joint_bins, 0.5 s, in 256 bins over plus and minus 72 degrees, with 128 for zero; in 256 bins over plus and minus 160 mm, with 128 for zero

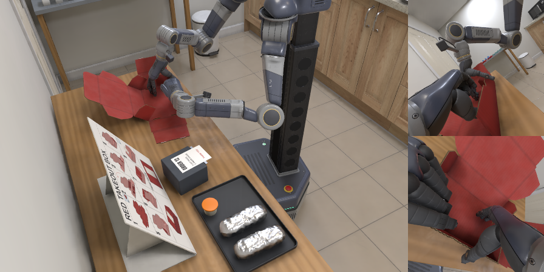R joints 8 40 -45 91 18 -104 39, 472 -41 37, -32 -1 -95, 95 2 -32, 96, tips 15 -11 123, 21 105 125, 4 107 126, -12 106 122, -28 105 102. L joints 59 34 -73 86 107 -68 -78, 451 53 67, 10 -64 -77, -11 76 -64, 34, tips 13 -13 124, 15 -81 125, 6 -44 74, -10 -40 66, -21 -39 59. Torso joints 586. Base. Camera 558 1266 916, -13 -73 -67, -97 24 -6

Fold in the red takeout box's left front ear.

128 128 128 128 128 128 128 255 128 128 128 128 128 128 127 127 127 128 128 128 128 128 128 128 128 128 127 128 128 128 84 129 127 129 128 128 128 128 128 128 128 128 128 128 128 128 128 128 128 128
